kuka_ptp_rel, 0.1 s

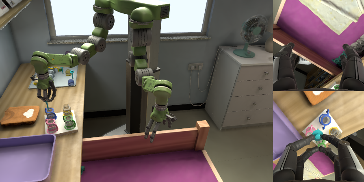R joints -21 35 33 45 116 152 -74, 602 1 220, -1 -2 -100, -85 -53 2, 17, tips 18 -17 146, 18 16 146, -18 7 142, -18 -6 143. L joints 65 -18 81 51 116 153 -122, 253 569 194, 0 0 -100, 99 13 0, 126, tips 18 74 147, 18 -74 147, -18 -74 147, -18 74 147. Torso joints 727. Base. Camera 889 1141 977, -54 -64 -54, -78 63 3

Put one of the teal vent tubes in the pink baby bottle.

R: PTP_REL {A1 -1.07, A2 3.66, A3 -4.66, A4 -0.56, A5 3.29, A6 -3.82, A7 4.18}
R: GRIP(2.4)
L: PTP_REL {A1 -0.01, A2 -0.11, A3 0.09, A4 0.05, A5 -0.03, A6 0.03, A7 -0.02}
